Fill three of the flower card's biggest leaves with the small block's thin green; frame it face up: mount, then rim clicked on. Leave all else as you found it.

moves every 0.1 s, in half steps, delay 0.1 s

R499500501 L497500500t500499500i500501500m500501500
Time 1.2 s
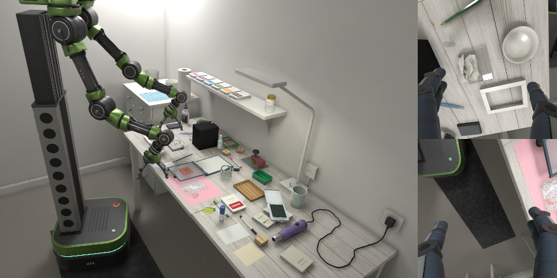C527 R440725577500600500598500520126t500425646i512574647m488574647e377640595 L448715703500600500402500480126t500575645i512426647m488426647e388621708

R499492501498500493500 L494496513500506500500t500491500i500509500m500509500
R499478501499500483500 L490490532500512500500t500488500i500512500m500512500
R500456503498502472500 L484488548501518490500t500489500i500511500m500511500
R502434504498506463500 L482486553503522476500t500489500i500511500m500511500
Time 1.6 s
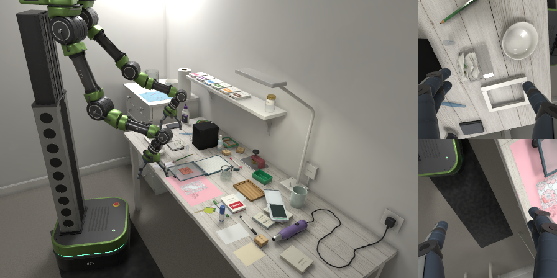C527 R440723577506600500598495520126t500425646i512574647m488574647e374641596 L448714706500600500401500485113t500566646i512436647m488436647e387622708

R503418505499508459500 L477484555504524463500t500489500i500511500m500511500
R504404504499510456500 L473476572507534466500t500489500i500511500m500511500
R507392504499512453500 L471468595511546472500t500489500i500511500m500511500
R510384504499514453500 L472464612515556486500t500489500i500511500m500511500
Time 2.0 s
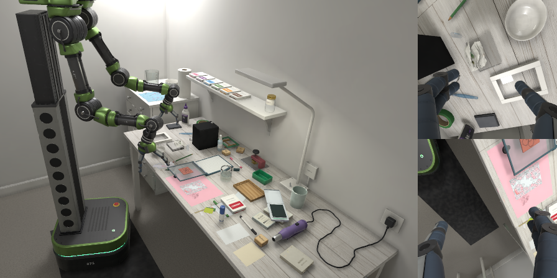C527 R442708578530595498594470515126t500425646i512574647m488574647e359644598 L444710717519598501402519502088t500553646i512448647m488448647e369634711

R512382505500516455500 L471464619515560498500t500489500i500511500m500511500
R513382504502516456500 L471464619515558511500t500489500i500511500m500511500
R513382504504516460500 L471464619512552519500t500489500i500512500m500512500
R513380504505516461500 L473460620510546525500t500488500i500512500m500512500
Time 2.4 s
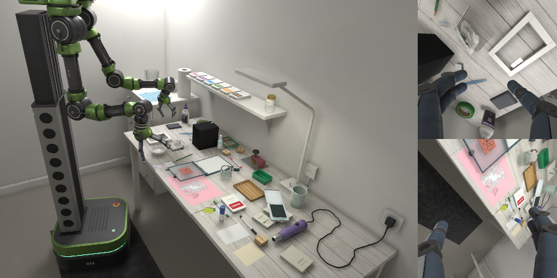C527 R444689578552585495585448508126t500425646i512574647m488574647e346645601 L440705735522598501408520534065t500542646i512459647m488459647e359638714

R512380505504516463500 L473460620506540529500t500488500i500512500m500512500
R513380504504516466500 L473462620503538527500t500496499i500503499m500503499
R512382505502516467500 L473462620501538523500t500482495i500514497m500514497
R513384504502514464500 L471462619501542514500t500495500i500505500m500505500
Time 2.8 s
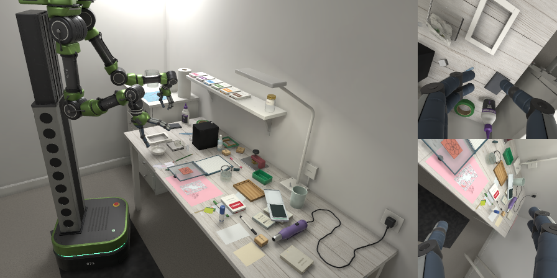C527 R447667579569572491572431498126t500425646i512574647m488574647e342645602 L435698757506600501418505558040t500529646i512472647m488472647e363636720

R512390505502514462500 L468462619500548508500t500484495i500512497m500512497
R509410502501512466500 L467462618500550503500t500504502i500499501m500499501
R504432501500508473500 L467462618500550500500
R501462501501504484500 L469462615501550499500
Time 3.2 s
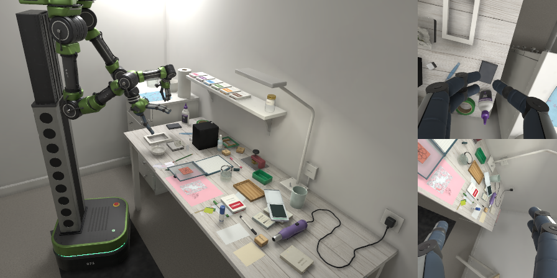C527 R450646580583554485553416491126t500425646i512574647m488574647e340644602 L429690780500600499440501580022t500519644i512480645m488480645e363635727

R500484500 L471464611503548500500t500503501
L477470592503540500500
L481478569503530500500
R499502499 L488486540
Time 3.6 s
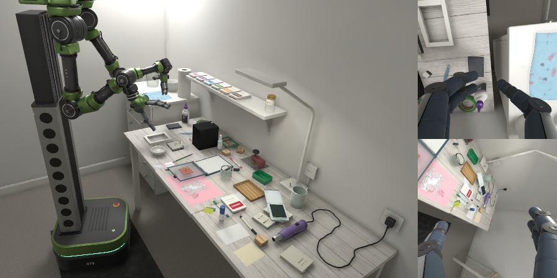C527 R450642580585550484549414490126t500425646i512574647m488574647e339644602 L424684799500600499464501593030t500524645i512477646m488477646e360635732

L494494516501508499500
L497498503
hold
hold
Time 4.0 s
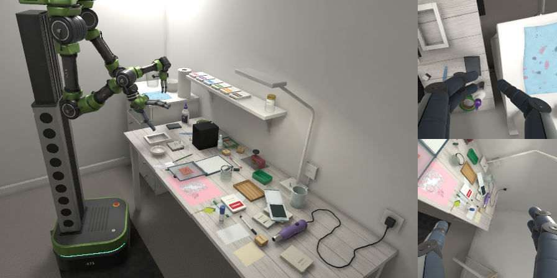C527 R450642580585550484549414490126t500425646i512574647m488574647e339644602 L423683803500600500469500595030t500524645i512477646m488477646e360635734

hold
hold
R497502497 L497502497
hold
L497502497
R497502497
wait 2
B500500499
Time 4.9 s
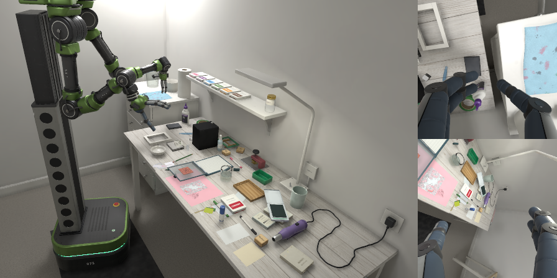C527 R450642580585550484549414490126t500425646i512574647m488574647e339644602 L423683802500600500469500595030t500524645i512477646m488477646e359635734

B505496491
B513488474
B522479456
R509510490500500500500 B528473445
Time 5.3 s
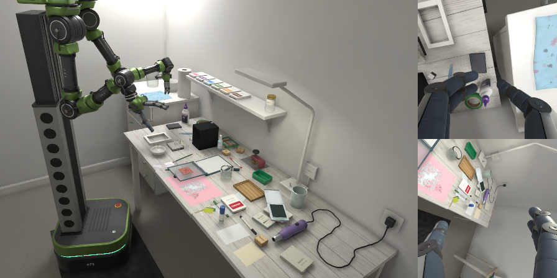C527 R449641575585550481549413489126t500425646i512574647m488574647e340644600 L430683798501600499472501596030t500524645i512477646m488477646e365635731

B530471442
B526474447
L494500500 B519481460
B509490480
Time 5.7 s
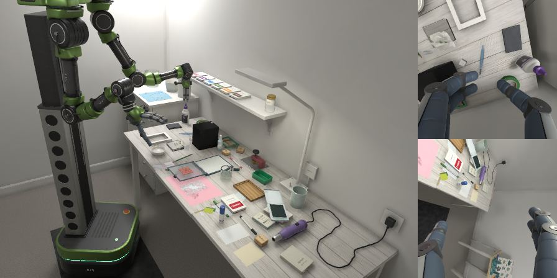C527 R452643543580550467547414481126t500425646i512574647m488574647e345644587 L469683766500600500489500599030t500524645i512477646m488477646e391635712

hold
hold
hold
hold
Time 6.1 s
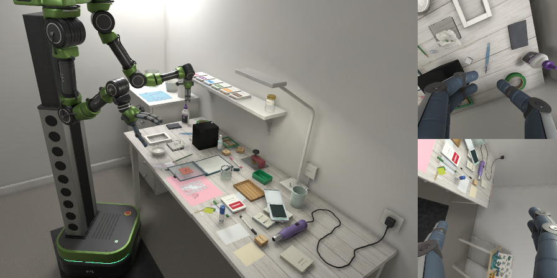C527 R447641538579549464545413480126t500425646i512574647m488574647e345644585 L472682760501600500492500600030t500524645i512477646m488477646e395635708

hold
hold
hold
hold
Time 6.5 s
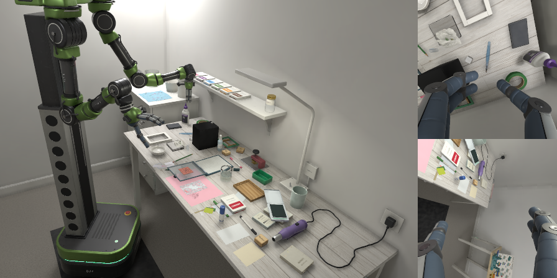C527 R449643537579550464546413480126t500425646i512574647m488574647e346644585 L474683759500600500492500600030t500524645i512477646m488477646e396635708

hold
hold
hold
hold
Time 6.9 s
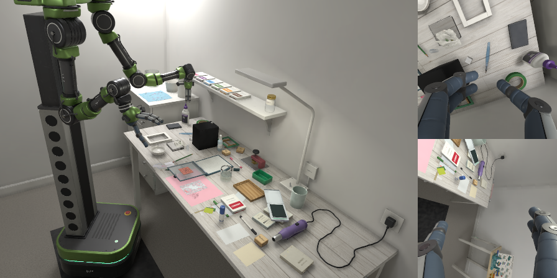C527 R448642537579550464545413480126t500425646i512574647m488574647e345644585 L473683760500600500492500600030t500524645i512477646m488477646e396635708

R500504497 L500502497
R497510497e503508500 L497508497e500506500
R496518499e503518500 L496518499e500518500
R494532500e504532498 L496530502e501530501
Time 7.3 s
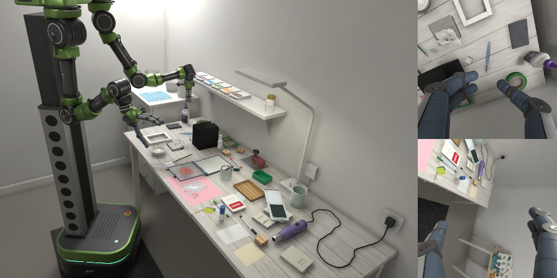C527 R449643537579550464546413480126t500425646i512574647m488574647e345645585 L474683760500600500492500600030t500524645i512477646m488477646e396635708

R497544500e504544498 L497542500e501542501
R497556500e501550499 L500554500e501548501
R499566499e497552500 L499566499e501552501
R499562499e499552501 L499562499e501552501
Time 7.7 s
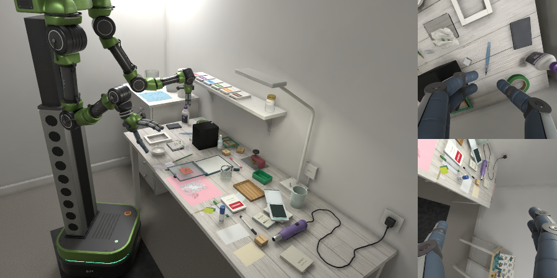C527 R448651537579550464546413480126t500425646i512574647m488574647e345651585 L473692760500600500492500600030t500524645i512477646m488477646e396642708

R499556499e501552499 L497556500e500550500
R497550500e504550498 L497550500e501550501
R497552500e504550498 L497550500e501550501
R499550499e505552497 L499548499e503550500
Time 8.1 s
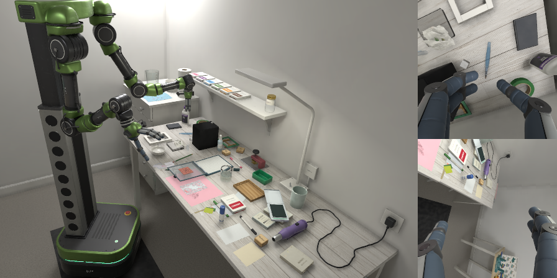C527 R448660537579550464546413480126t500425646i512574647m488574647e344660585 L473701760500600500492500600030t500524645i512477646m488477646e396651708

R499552499e504552498 L499550499e503550500
R499552499e504552498 L499552499e503550500
R499554499e501552499 L499554499e501550501
R496552499e504552498 L499550499e501550501
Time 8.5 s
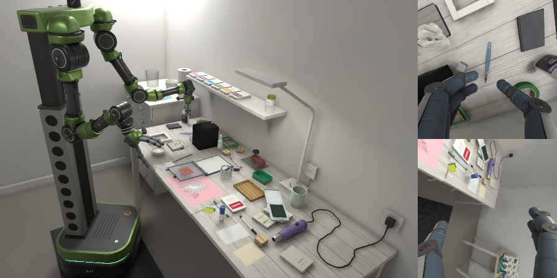C527 R448669537579550464546413480126t500425646i512574647m488574647e344669585 L474710760500600500492500600030t500524645i512477646m488477646e396660708

R496554499e503552500 L499552499e501550501
R497552500e504552498 L499552499e501550501
R499552499e505552497 L497550500e501550501
R499550499e505552497 L497550500e501550501
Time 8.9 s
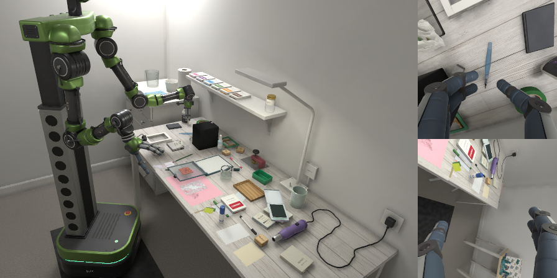C527 R448679537579550464546413480126t500425646i512574647m488574647e344678585 L474720760500600500492500600030t500524645i512477646m488477646e396669708

R499552499e504552498 L497550500e501550501
R499552499e504552498 L499552499e501550501
R499550499e504552498 L499550499e503550500
R497544500e508552497 L499542499e503550500
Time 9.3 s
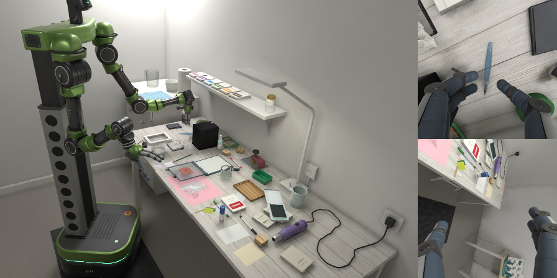C527 R448687537579550464546413480126t500425646i512574647m488574647e344687585 L473728760500600500492500600030t500524645i512477646m488477646e396678708

R497534500e510546495 L499532499e503542500
Re510530495 Le503526500
R499508499
hold
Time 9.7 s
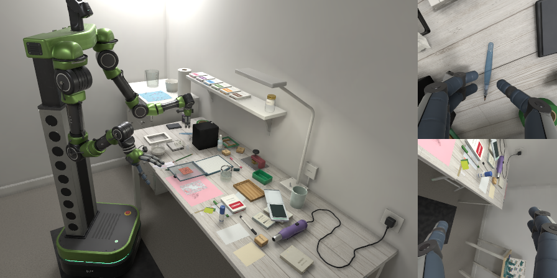C527 R448693537579550464546413480126t500425646i512574647m488574647e345695585 L473734760500600500492500600030t500524645i512477646m488477646e396686708

hold
L499526501
L499550501
L500572503
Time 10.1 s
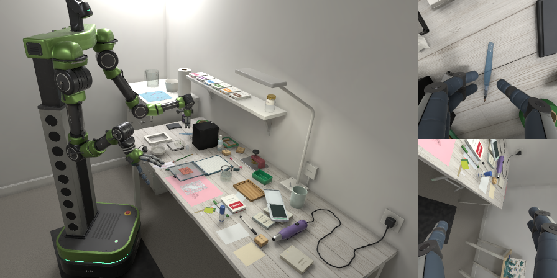C527 R448693537579550464546413480126t500425646i512574647m488574647e345696585 L473736760500600500492500600030t500524645i512477646m488477646e396686708

L500580503
L499570501
L497552500
L497528500
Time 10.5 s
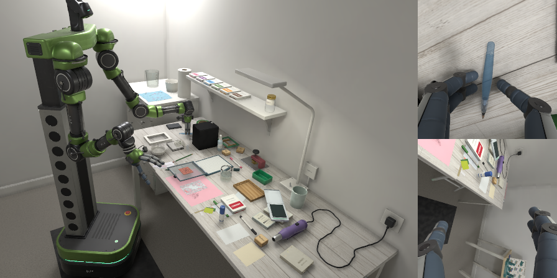C527 R448693537579550464546413480126t500425646i512574647m488574647e345696585 L474749760500600500492500600030t500524645i512477646m488477646e396686708

hold
hold
L499510499
hold
Lt500497501i500503501m500503501
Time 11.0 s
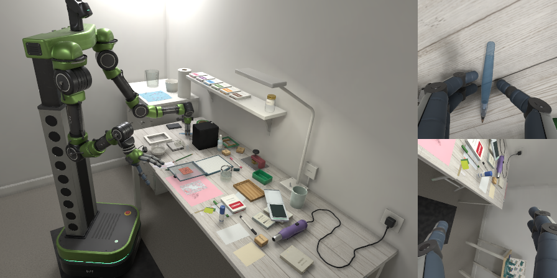C527 R448693537579550464546413480126t500425646i512574647m488574647e345696585 L474750760500600500492500600029t500523645i512477646m488477646e396686708

Lt500496500i500504500m500504500
hold
Lt500494500i500505500m500505500
Li500505500m500505500
hold
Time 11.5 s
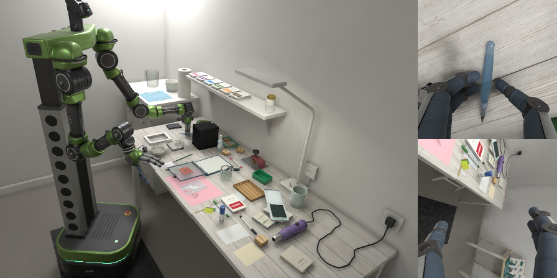C527 R448693537579550464546413480126t500425646i512574647m488574647e345696585 L474750761500600501492500600023t500520646i512481646m488481647e397686708

Lt500494500i500505500m500505500
Li500505500m500505500
Lt500494500i500505500m500505500
Lt500494500i500504500m500504500
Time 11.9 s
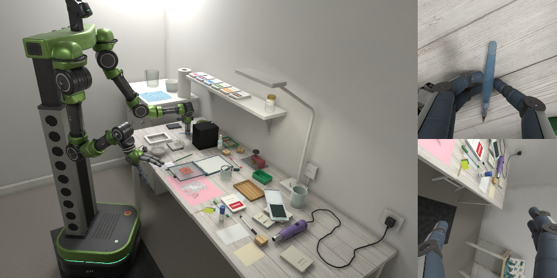C527 R448693537579550464546413480126t500425646i512574647m488574647e345696585 L474750761501600501492499600014t500518646i512486647m488486647e397686708

Lt500494498i500503499m500503499
Lt500485493i500509496m500509496
Lt500478488i500515492m500516492
Lt500477488i500516492m500517492
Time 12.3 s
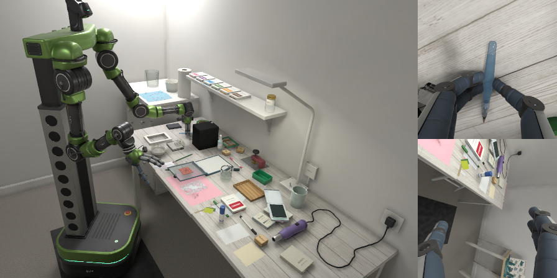C527 R448693537579550464546413480126t500425646i512574647m488574647e345696585 L474750761501600501492499600011t500516646i512488646m488488647e397686708

Li500516493
Lt500479490
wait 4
L497506497
L497488497
L497468497497496500500
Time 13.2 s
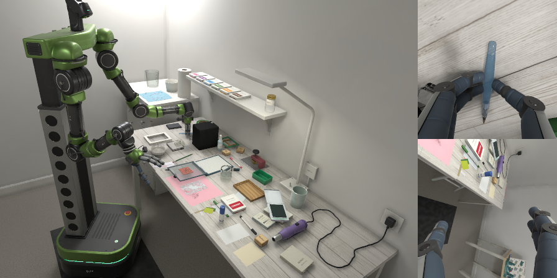C527 R448693537579550464546413480126t500425646i512574647m488574647e345696585 L474750761501600500492500600009t500515644i512489646m488488646e396686708

L499450499494480495500
L500446497489462488500
L501454496485446481500
L503464494482438478500
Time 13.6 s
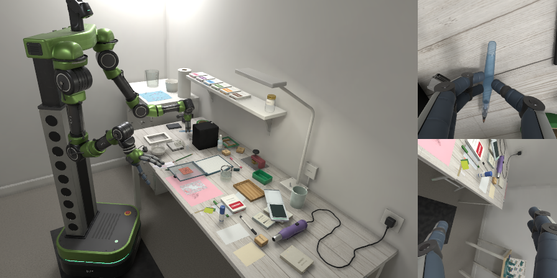C527 R448693537579550464546413480126t500425646i512574647m488574647e345696585 L474743760504600497482503598009t500514644i512488646m488488646e396686709

L503472494480436477500
L503474494480434477500
L503476494479434478500
L503474494479434478500
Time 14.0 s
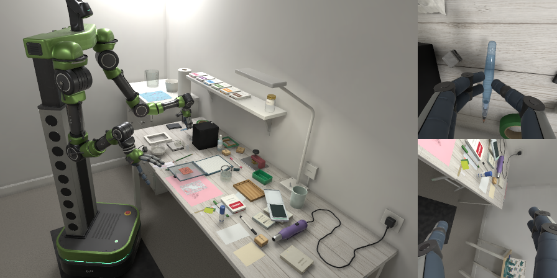C527 R448693537579550464546413480126t500425646i512574647m488574647e345696585 L475737759520598491448519583009t500514644i512488646m488488646e396685711

L504474493476434479500
L504474493473436479500
L504476493469438480500
L503476494465440479500
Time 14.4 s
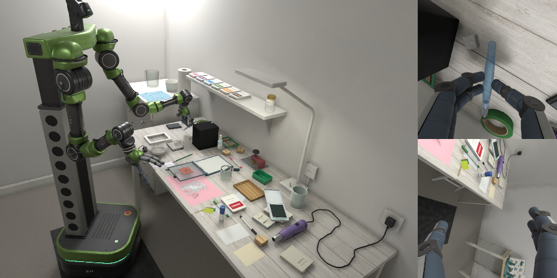C527 R448693537579550464546413480126t500425646i512574647m488574647e345696585 L477732758537592489423537552009t500514644i512488646m488488646e395686712

L503474494463442478500
L501474493462444474500
L501476493459444474500
L501476493459446474500t500480491i500517492m500518492
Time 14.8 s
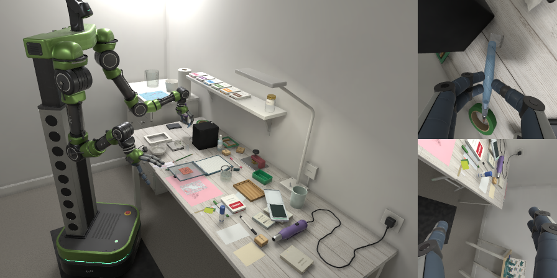C527 R448693537579550464546413480126t500425646i512574647m488574647e345696585 L478727757554583487418555513009t500514644i512488646m488488646e392686714

L504478493455448478500
L505478491452450481500
L507480493447452484500
L507482490444456487500
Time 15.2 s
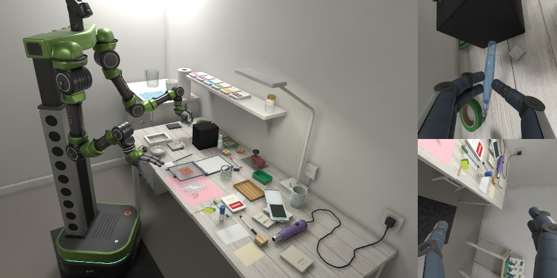C527 R448693537579550464546413480126t500425646i512574647m488574647e345696585 L479724756568572487427564476009t500514644i512488646m488488646e387688715

L509486490440460489500
L512490487438462488500
L513494485437464486500
L515496484437466486500
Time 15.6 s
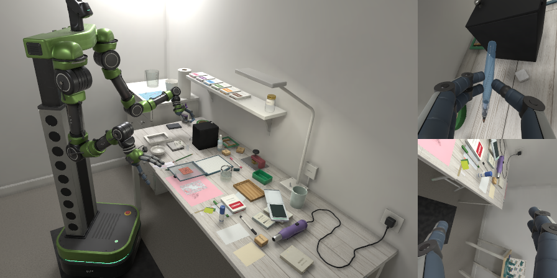C527 R448693537579550464546413480126t500425646i512574647m488574647e345696585 L481720754578560483446551433009t500514644i512488646m488488646e384688717

L516498482435468485500
L517500481434470484500
L517504478435470482500
L517504478435470482500
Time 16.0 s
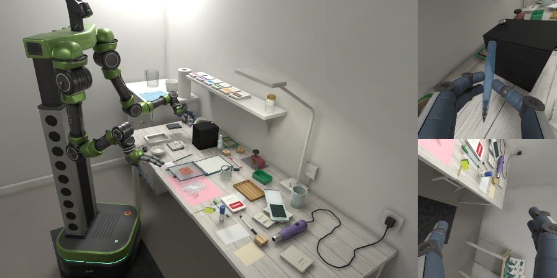C527 R448693537579550464546413480126t500425646i512574647m488574647e345696585 L485719751587546479466524409009t500514644i512488646m488488646e382689717

L516504479437470484500
L516502482438472485500
L513502485450476487500
L511502488463482491500
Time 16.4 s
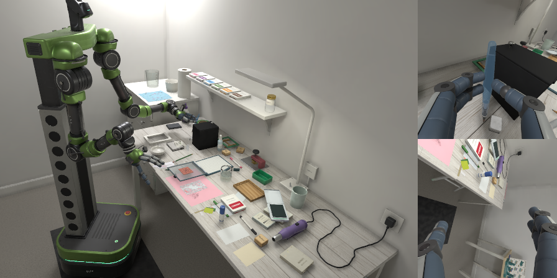C527 R448693537579550464546413480126t500425646i512574647m488574647e345696585 L488719748593531481482493402009t500514644i512488646m488488646e379690714

L505500491478490494500
hold
hold
hold
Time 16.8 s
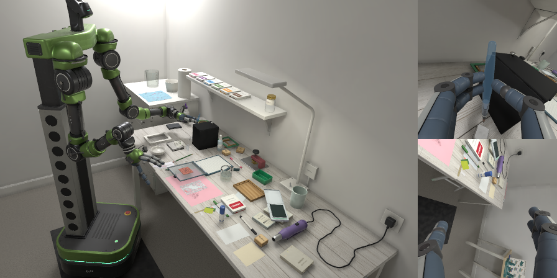C527 R448693537579550464546413480126t500425646i512574647m488574647e345696585 L490719746596522484491472404009t500514644i512488646m488488646e378691712

L490518496501500499500
L484532494
L484542494501500499500
L488538495
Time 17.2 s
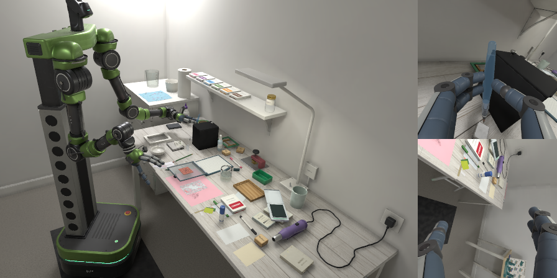C527 R448693537579550464546413480126t500425646i512574647m488574647e345696585 L489722745596521485491472404009t500514644i512488646m488488646e378691712

L493526499501500499500
L492514503
L490504502
L489500498
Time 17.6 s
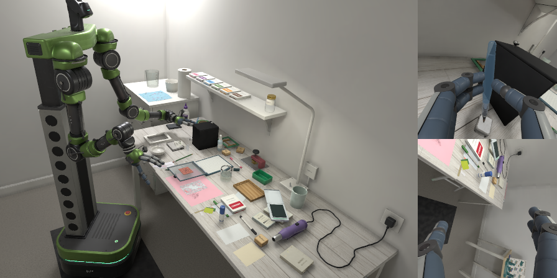C527 R448693537579550464546413480126t500425646i512574647m488574647e345696585 L487727745597521485491473404009t500514644i512488646m488488646e378691713

L490500493
L494500492
L500500492
L504500493
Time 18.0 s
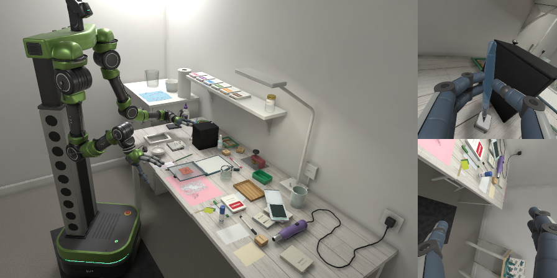C527 R448693537579550464546413480126t500425646i512574647m488574647e345696585 L486727744597521485491473404009t500514644i512488646m488488646e377692712

L507500495
L508500500
L507500504
L503498505
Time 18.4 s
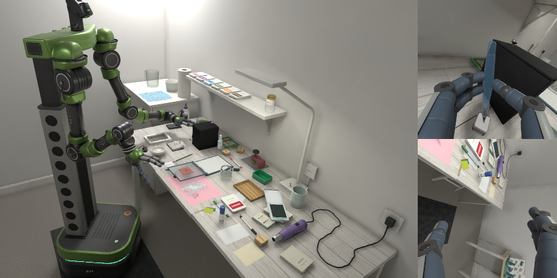C527 R448693537579550464546413480126t500425646i512574647m488574647e345696585 L487727744597521485491473404009t500514644i512488646m488488646e377691712

L494480500
L484458491501500501500t500481492m500518491
L464436471503504503500
L445424451506506503500
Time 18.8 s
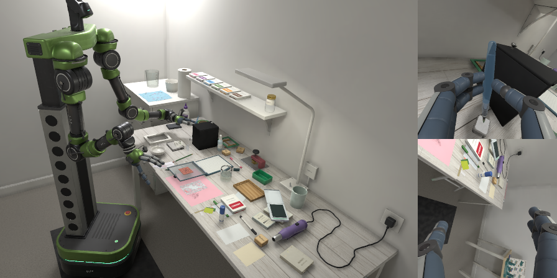C527 R448693537579550464546413480126t500425646i512574647m488574647e345696585 L487724744597521485491473404009t500515644i512488646m488488646e376692711

L437422427509508502500
L441428410509510502500
L460446392509512502500
L479466379507512504500
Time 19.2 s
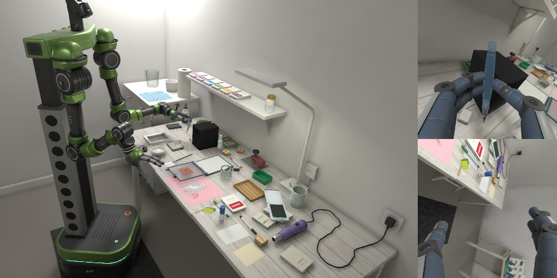C527 R448693537579550464546413480126t500425646i512574647m488574647e345696585 L477710733595524482487477403009t500515645i512489646m488489646e365695699

L496486370506512503500
L505494375504510501500
L505500413503508500500
L501500457
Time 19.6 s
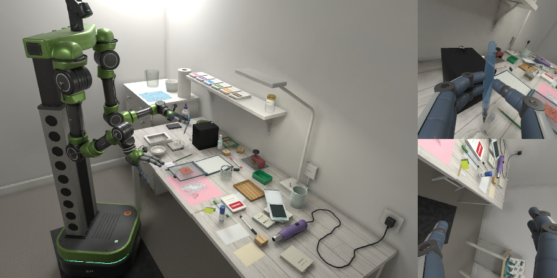C527 R448693537579550464546413480126t500425646i512574647m488574647e345696584 L476706711593527477481481404009t500515645i512489646m488489646e357696691

L499502489501502499500
L499502499
hold
L498502493
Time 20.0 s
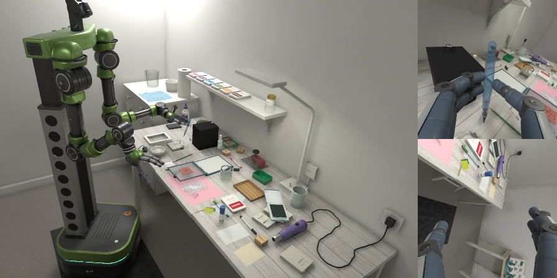C527 R448693537579550464546413480126t500425646i512574647m488574647e345696585 L476706705593527475480482404009t500515645i512489646m488489646e355696690

L503500455501504501500
L508500410504508501500
L509500379506510503500
L510502369506510503500
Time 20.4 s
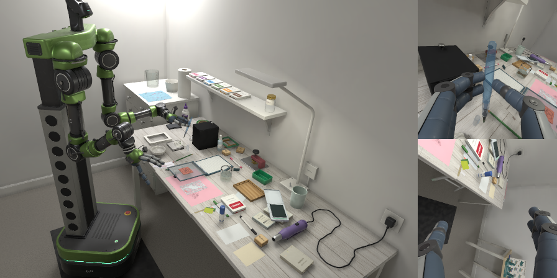C527 R448693537579550464546413480126t500425646i512574647m488574647e345696585 L477706699592528474478483404009t500515645i512489646m488489646e353696689

L510502366506510503500
L511500365507510501500
L510500366507512501500
L510500366506512500500
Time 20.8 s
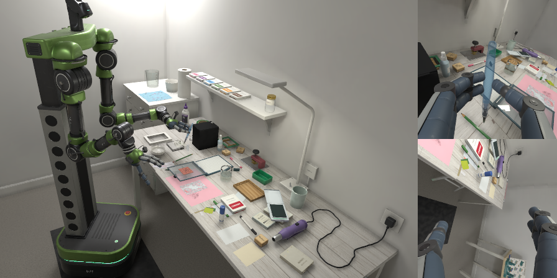C527 R448693537579550464546413480126t500425646i512574647m488574647e345696585 L479706675590531470473486405009t500515645i512489646m488489646e350696689

L511500368504512501500
L513500366506510503500
L513500366506512503500
L510502366506512503500
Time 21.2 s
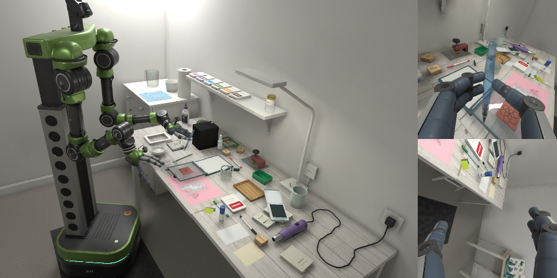C527 R448693537579550464546413480126t500425646i512574647m488574647e345696585 L481706654588532466467489406009t500515645i512489646m488489646e353696691

L510500366506512503500
L510502366506510503500
L513500366506512503500
L513500366506512503500
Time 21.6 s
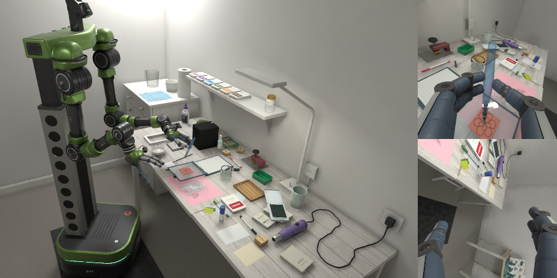C527 R448693537579550464546413480126t500425646i512574647m488574647e345696585 L484706628585536461461493408009t500515645i512489646m488489646e361696690

L511500368506512503500
L511500368506510503500
L517504370506512503500
L529508378507514501500
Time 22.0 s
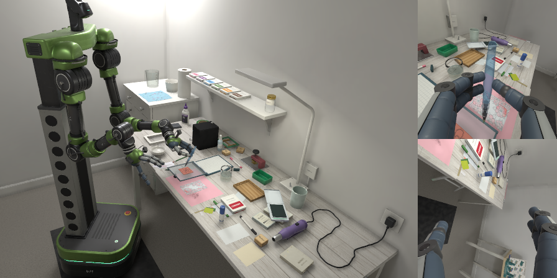C527 R448693537579550464546413480126t500425646i512574647m488574647e345696585 L487707604582538457455496411009t500515645i512489646m488489646e373694683

L555522412507514501500
L576534448507516501500
L579538487506512503500
L563530511504508501500
